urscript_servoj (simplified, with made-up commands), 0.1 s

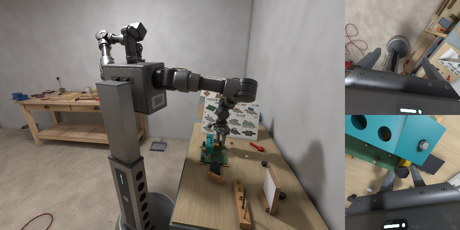R joints 68 76 -104 118 -60 -21 158, 318 -469 73, 0 0 -100, 52 86 0, 42. L joints 149 41 -112 134 -73 43 -144, 360 260 488, 1 0 -100, 57 -82 0, 110. Torso joints 890. Base. Camera -683 -788 691, 76 54 -37, 56 -83 -5
right: servoj([1.1914, 1.3277, -1.8185, 2.0552, -1.0447, -0.3593, 2.7568])
right: rq_move(157)
left: servoj([2.5939, 0.7085, -1.9509, 2.3317, -1.2700, 0.7589, -2.5154])
left: rq_move(0)
set_torso([0.890])
set_base([0.000, 0.000, 0.0000])

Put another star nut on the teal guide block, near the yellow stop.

right: servoj([1.1873, 1.3282, -1.8130, 2.0515, -1.0431, -0.3554, 2.2724])
right: rq_move(148)
left: servoj([2.5933, 0.7081, -1.9513, 2.3306, -1.2702, 0.7586, -2.5163])
set_base([0.000, 0.000, -0.0001])
